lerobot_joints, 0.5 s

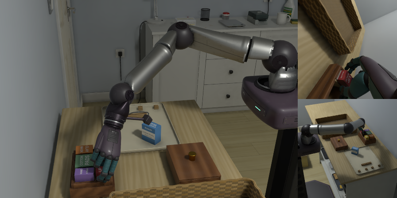R joints 26 82 68 74 -57 32 -66, 686 190 76, 42 -3 -91, 1 100 -3, 44, tips 15 18 125, 24 79 125, 6 75 125, -10 41 62, -22 40 56. Torso joints 723. Base. Camera 681 1018 725, -15 -88 -45, -99 16 0
{"j1.pos": 25.8, "j2.pos": 82.4, "j3.pos": 68.4, "j4.pos": 74.1, "j5.pos": -57.4, "j6.pos": 31.8, "j7.pos": -66.0, "grip.pos": 46, "thumb_x.pos": 14.5, "thumb_y.pos": 18.0, "thumb_z.pos": 124.6, "index_x.pos": 23.6, "index_y.pos": 78.6, "index_z.pos": 125.4, "middle_x.pos": 6.2, "middle_y.pos": 75.4, "middle_z.pos": 125.1, "ring_x.pos": -10.3, "ring_y.pos": 40.7, "ring_z.pos": 61.8, "little_x.pos": -21.7, "little_y.pos": 39.7, "little_z.pos": 55.9, "t1.pos": 723.3, "forward.pos": 0.0, "left.pos": 0.0, "turn_left.pos": 0.0}

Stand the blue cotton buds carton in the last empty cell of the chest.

{"j1.pos": 29.0, "j2.pos": 77.2, "j3.pos": 69.0, "j4.pos": 79.1, "j5.pos": -57.2, "j6.pos": 31.9, "j7.pos": -60.0, "grip.pos": 55, "thumb_x.pos": 14.6, "thumb_y.pos": 12.8, "thumb_z.pos": 124.6, "index_x.pos": 23.6, "index_y.pos": 80.1, "index_z.pos": 125.6, "middle_x.pos": 6.1, "middle_y.pos": 80.5, "middle_z.pos": 125.1, "ring_x.pos": -10.3, "ring_y.pos": 41.1, "ring_z.pos": 64.7, "little_x.pos": -21.5, "little_y.pos": 39.5, "little_z.pos": 58.7, "t1.pos": 723.6, "forward.pos": 0.0, "left.pos": 0.0, "turn_left.pos": 0.0}
